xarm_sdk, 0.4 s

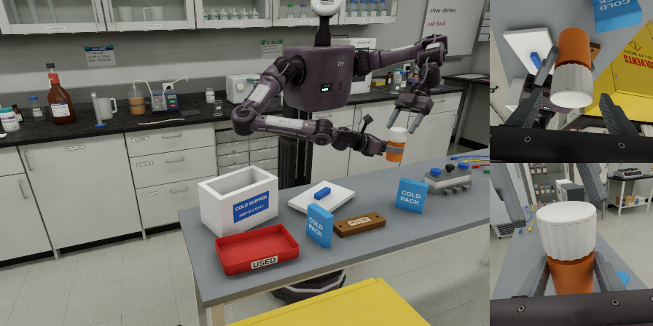R 494 -7 219, 34 91 -23, 94 -34 1, 54. L 494 7 292, 7 -61 -79, 100 8 3, 74. Base. Camera 1179 -957 629, -82 41 -40, 46 89 -3
right.set_servo_cartesian([494.3, -6.9, 219.4, 177.6, -76.9, 72.3])
right.set_gripper_position(420)
left.set_servo_cartesian([494.1, 7.1, 292.4, 178.1, 38.2, 93.4])
left.set_gripper_position(571)
base.move(0.0, 0.0, 0.0)

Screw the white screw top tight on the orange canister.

right.set_servo_cartesian([494.4, -7.5, 219.6, 177.7, -77.0, 72.1])
right.set_gripper_position(346)
left.set_servo_cartesian([494.5, 2.2, 288.2, 179.3, 20.6, 94.5])
